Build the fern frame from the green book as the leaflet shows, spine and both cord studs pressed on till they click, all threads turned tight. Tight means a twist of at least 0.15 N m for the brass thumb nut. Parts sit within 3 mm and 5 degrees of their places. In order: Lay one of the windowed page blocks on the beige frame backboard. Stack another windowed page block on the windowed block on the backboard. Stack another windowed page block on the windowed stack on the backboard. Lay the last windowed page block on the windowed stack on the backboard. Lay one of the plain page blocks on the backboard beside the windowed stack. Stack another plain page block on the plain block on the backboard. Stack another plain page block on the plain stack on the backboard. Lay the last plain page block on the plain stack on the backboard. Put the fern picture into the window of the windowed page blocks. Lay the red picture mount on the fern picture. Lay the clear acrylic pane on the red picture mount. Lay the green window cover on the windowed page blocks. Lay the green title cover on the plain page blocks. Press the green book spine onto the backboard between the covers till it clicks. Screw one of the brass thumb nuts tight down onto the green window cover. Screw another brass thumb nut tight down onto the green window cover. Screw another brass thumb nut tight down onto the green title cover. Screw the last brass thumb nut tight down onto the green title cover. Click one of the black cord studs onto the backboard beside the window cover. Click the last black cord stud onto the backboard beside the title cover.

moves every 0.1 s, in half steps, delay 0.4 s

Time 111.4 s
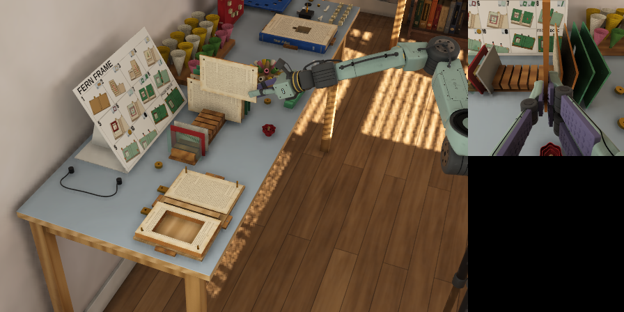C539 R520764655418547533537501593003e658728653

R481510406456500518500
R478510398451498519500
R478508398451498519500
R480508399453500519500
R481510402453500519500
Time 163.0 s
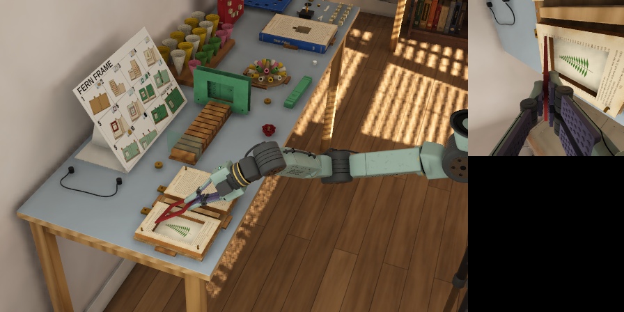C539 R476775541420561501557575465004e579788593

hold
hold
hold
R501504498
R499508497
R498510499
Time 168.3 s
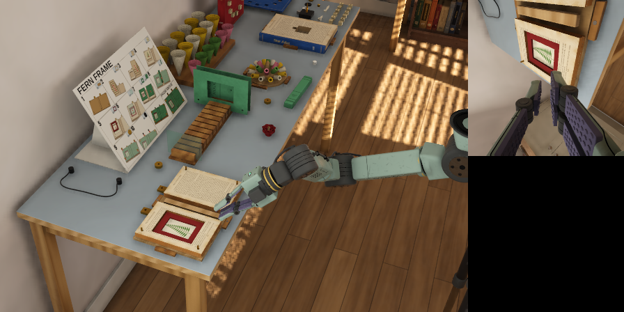C539 R497774535423564498562574474012e583793595

R512502526520494501500
R518502544531488500500
R524504556540484499500
R528504567547482498500
R529504569550482498500
R522504573552482498500e526472566
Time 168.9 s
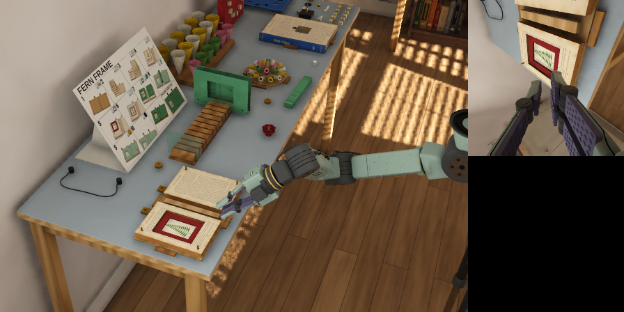C539 R499774537423564500563575480012e583792597

R515506574551482500500e531472568
R506506579549482499500
R501508580550482498500
R493510583552482498500
R484512588551482500500
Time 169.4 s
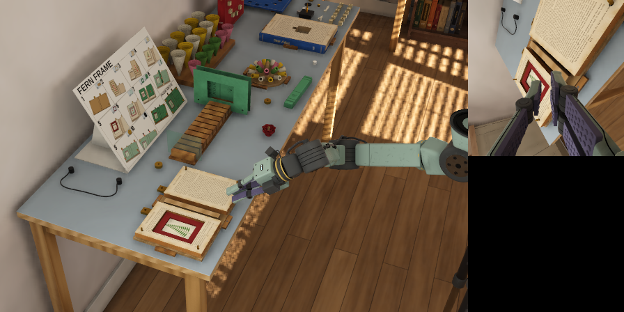C539 R505776554422561515563574522012e588787612

R474512592551482500500
R469512592549482499500
R465512596551482500500
R466514594549482499500
R467514591549482499500
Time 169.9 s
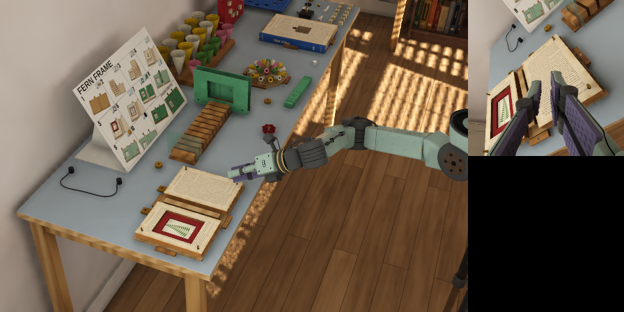C539 R504778578419550529555551566012e602779631

R469512583545484499500
R469510565533488500500
R468512551524492501500
R466512534513494500500
R460514527
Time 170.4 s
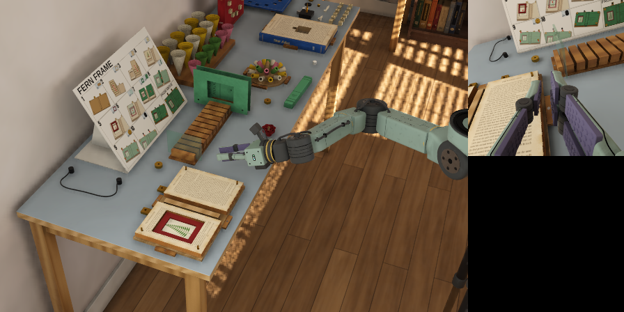C539 R495782602414536535543515589012e614772643

R456514518
R456516517500500500500
R460514514
R465512512
R480508506
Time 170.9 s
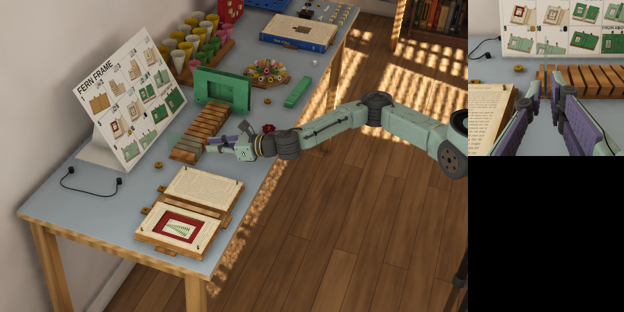C539 R486785613412531536537500593012e613770643

hold
R500500500
hold
R500500500500500500488
hold
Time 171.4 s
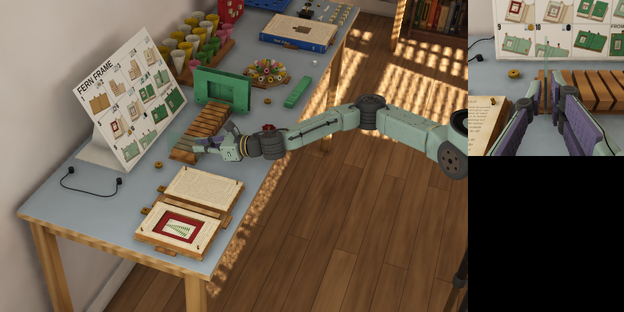C539 R478788616412531536537500593012e610770640

hold
hold
hold
hold
hold
hold
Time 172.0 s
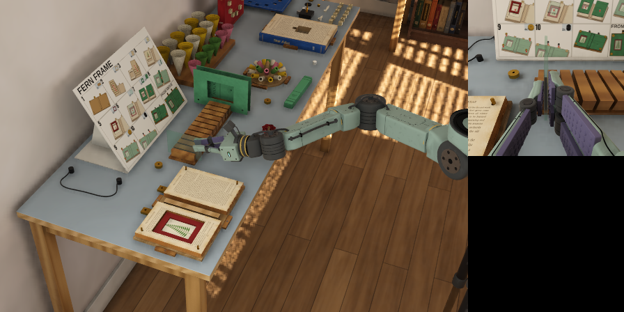C539 R478788616412531536537500593005e610770640

R500496500
R500482500
R504462497
R514438494
R525428490
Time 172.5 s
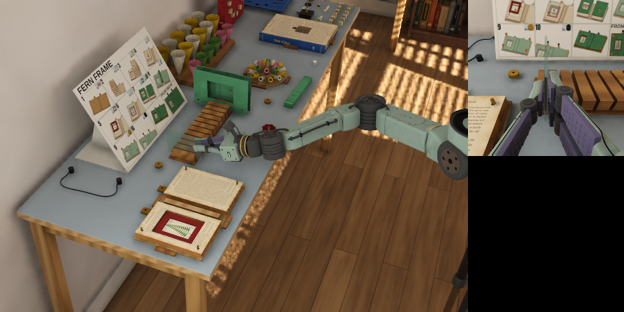C539 R478788616412531536537500593004e610770640

R544436483
R560452478
R555470478e523482516
R538482485e515486510
R520492492e510490507
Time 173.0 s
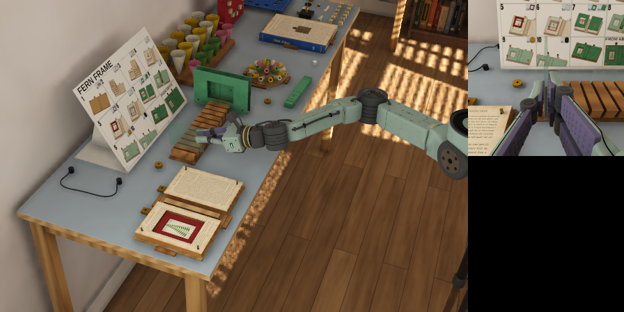C539 R481775615412531535537500593004e612763643

Re502500501
hold
hold
R497498488493502501500
R495498473481506502500
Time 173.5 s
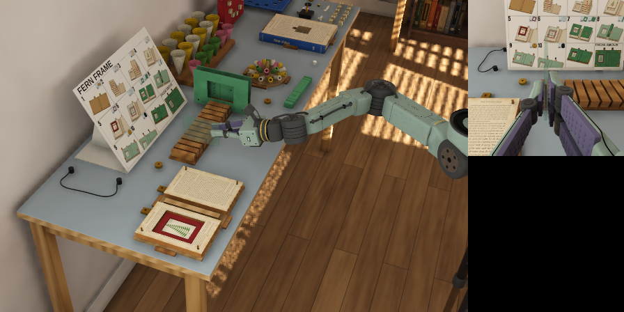C539 R492769611412531536537500593004e616760646

R491498454470512503500
R489496439459516502500
R489494430454518502500
R488494428452518503500
R487494425449518504500
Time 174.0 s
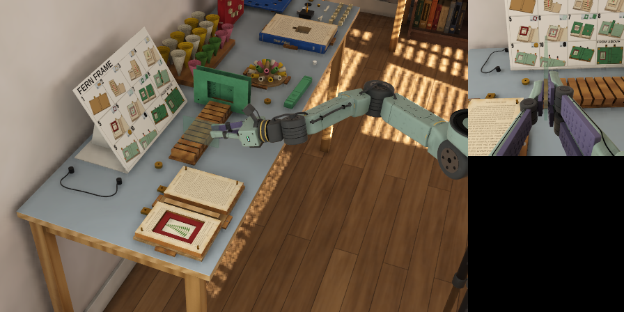C539 R491769608412533535539506592004e614761644

R487494425449518504500
R489494426450518502500
R488494428450518502500
R487494425449518504500e456514443
R487494425451518505500e462512446
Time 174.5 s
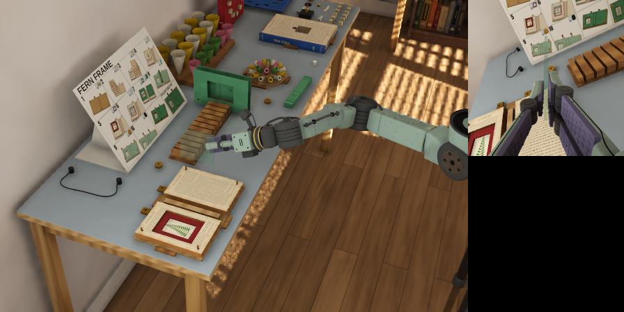C539 R488768591417545532552542574004e599768633

R488494423449518504500
R488494423450518502500
R487494430452518503500
R487494434456516503500
R490498446465512503500
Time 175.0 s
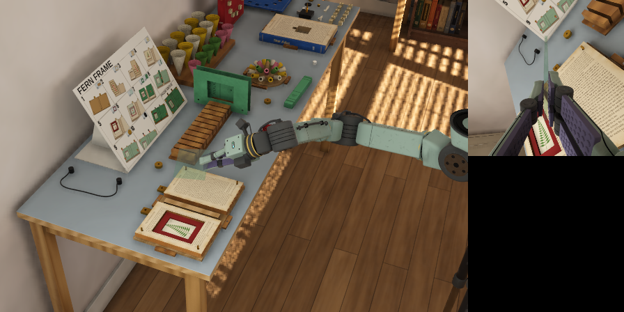C539 R485766571420555523560570539004e587772618

R491502458472510502500
R492508467477508502500
R491512469477508502500
R488520470477508502500
R488524470479508503500
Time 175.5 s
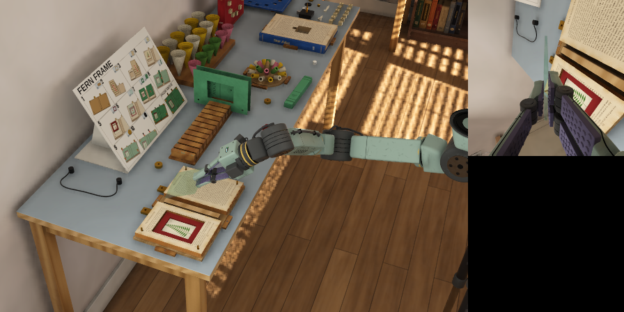C539 R481765552421561510561579496004e580777603

R487528472479508503500
R486530473479508501500
R485528475481506502500
R489524477484504501500
R494514486490504502500
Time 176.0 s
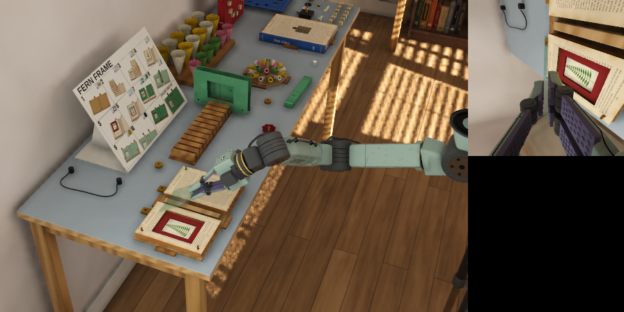C539 R478770544421561504558577475004e579783597

R498506495496502500500
hold
hold
hold
hold
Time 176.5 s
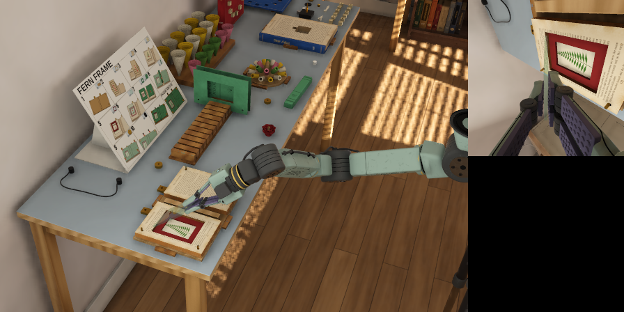C539 R476776539420560499556574462004e579787593

hold
R502502501
R501506503
R499510502
R500512500
R502510501503498499500
hold
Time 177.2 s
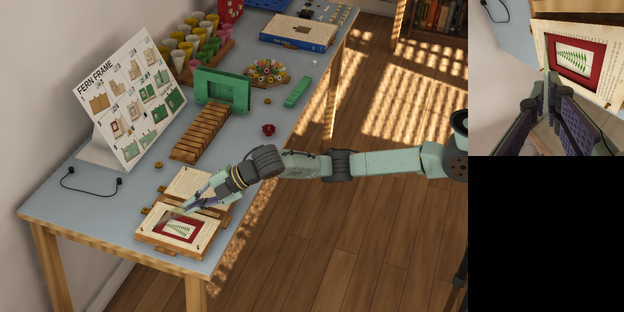C539 R476776539420560499556573462004e579787593

R499502502506494496500
R495504502511490496500
R492504503513488495500
R493502501511490496500
R496500500505494498500
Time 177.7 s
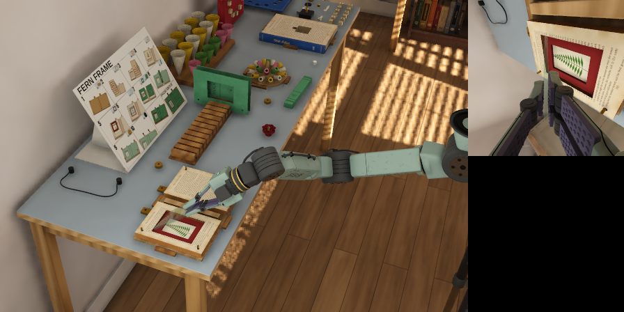C539 R476778540421561499558574465004e580788594

R496500500503496499500
hold
hold
R500500500
hold
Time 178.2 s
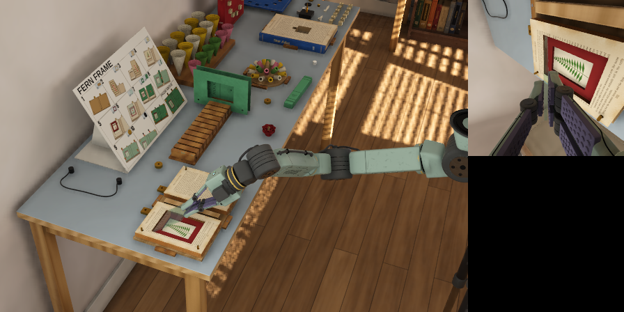C539 R474779540423564498562574475004e579785594

hold
hold
R500500500500500500516
hold
hold
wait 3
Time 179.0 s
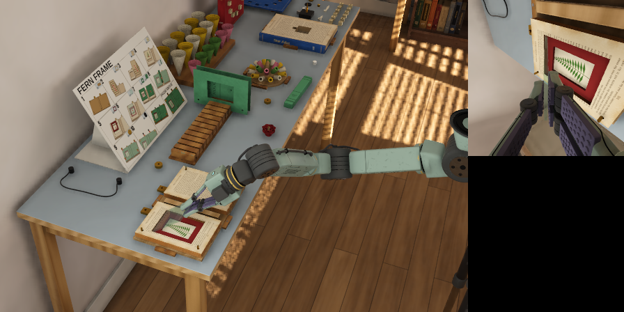C539 R474779540423564498562574475008e579785594

R503500499
R511504496
R520506492
R523506489
R522512491e507510508
R519522493
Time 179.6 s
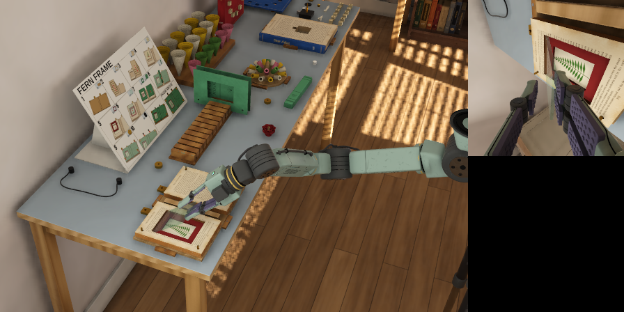C539 R474779540423564498562574475022e579786595

R512532497
R508538497
R504532497
R499518497
hold
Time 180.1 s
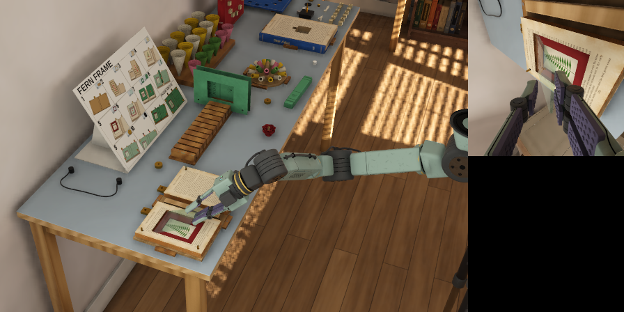C539 R479782538423564498562574475022e581788596

R503500499
R510500498
R515500496
R516500494
R517498493
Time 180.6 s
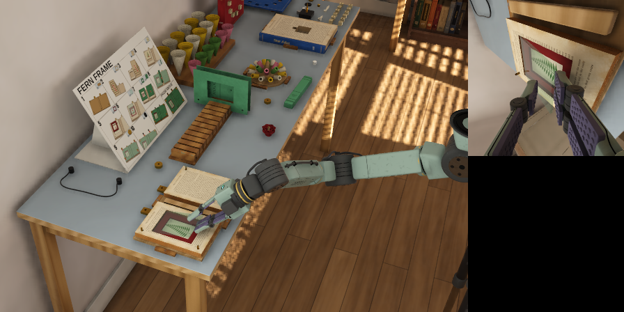C539 R480788538423564498562574475022e583792596

R519494493500500500490
R527484495
R538468494
R549450495
R550442498
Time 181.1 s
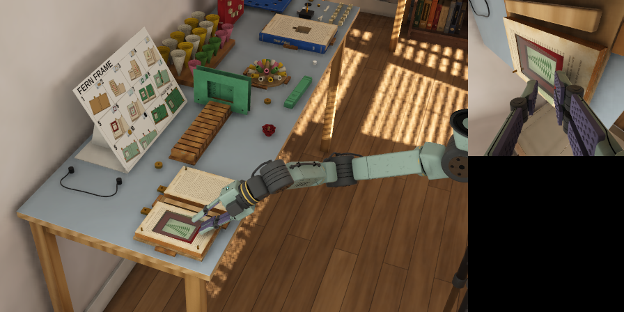C539 R484788536423564498562574475022e584794596

R541452498
R528468498
R512486497
hold
R500500500
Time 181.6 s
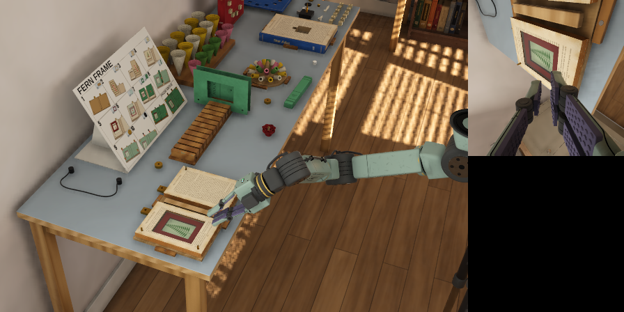C539 R494779535423563498562575475012e583792597

hold
hold
R508500520508500502500
R518500544517498502500
R531498575528494502500e525492559
R538498596537492502500
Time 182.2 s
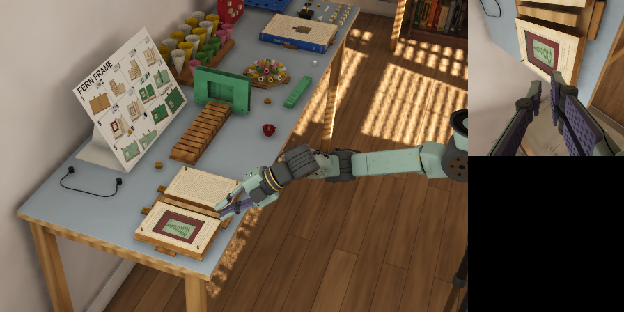C539 R498775535423564498562574475012e582790597

R544498612545492504500
R547500618547492503500
R549500624549492504500
R546498620547492503500
R541498626549492504500e589486592
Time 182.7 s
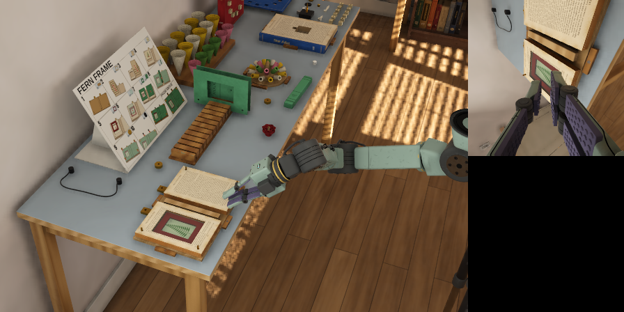C539 R505774551421561508561579495012e590790612

R537498627547490503500
R533498625547492503500
R529498628547492503500
R525498628547492505500
R521498630547490505500
